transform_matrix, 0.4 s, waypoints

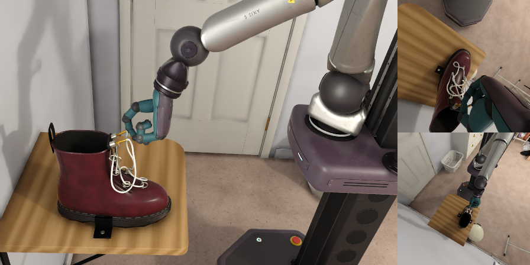R 577 132 238, 87 1 -50, -48 25 -84, 0, tips 18 40 105, 20 50 106, 7 45 63, -10 43 56, -22 42 51. Base. Camera 507 815 748, -10 -80 -59, -99 5 11
matrix: -0.119 -0.485 0.866 0.577 -0.967 0.254 0.009 0.132 -0.224 -0.837 -0.499 0.238; gripper: 0.000; thumb: 0.018 0.040 0.105; index: 0.020 0.050 0.106; middle: 0.007 0.045 0.063; ring: -0.010 0.043 0.056; little: -0.022 0.042 0.051
base: 0.000 0.000 0.000

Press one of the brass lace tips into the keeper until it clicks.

matrix: -0.119 -0.484 0.867 0.584 -0.967 0.254 0.009 0.131 -0.225 -0.837 -0.499 0.231; thumb: 0.018 0.046 0.103; index: 0.020 0.045 0.104; little: -0.021 0.041 0.052
